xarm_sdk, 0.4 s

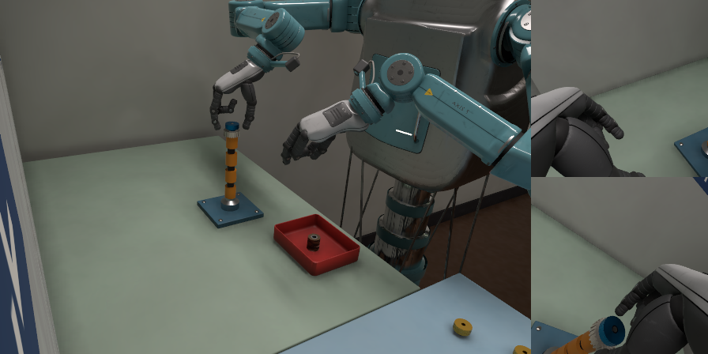R 492 -124 220, 0 0 -100, 95 -30 0, 30, tips 14 16 124, 15 78 126, 7 44 73. L 450 82 217, 1 -50 -87, -100 -1 0, 30, tips 15 -15 125, 15 -77 125, 6 -43 74. Base. Camera 892 663 514, -48 -76 -43, -86 51 6
right.set_servo_cartesian([492.4, -124.4, 219.9, 179.8, 0.0, 72.5])
right.set_gripper_position(267)
right.move_thumb(14.3, 15.6, 124.4)
right.move_index(15.0, 77.7, 125.6)
right.move_middle(6.6, 43.7, 72.6)
left.set_servo_cartesian([450.5, 81.7, 217.0, 180.0, -29.9, -89.4])
left.set_gripper_position(267)
left.move_thumb(14.7, -15.3, 124.6)
left.move_index(14.9, -77.5, 125.5)
left.move_middle(6.2, -43.5, 74.1)
base.move(0.0, 0.0, 0.0)

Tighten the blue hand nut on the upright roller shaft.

right.set_servo_cartesian([492.4, -124.3, 235.9, 179.8, 0.0, 72.5])
right.set_gripper_position(269)
right.move_thumb(15.1, 15.8, 124.4)
right.move_index(14.9, 77.9, 125.6)
right.move_middle(6.6, 43.9, 73.9)
left.set_gripper_position(270)
left.move_thumb(14.8, -15.2, 124.6)
left.move_index(14.9, -77.6, 125.5)
left.move_middle(6.2, -43.5, 74.2)
base.move(0.1, -0.1, 0.0)
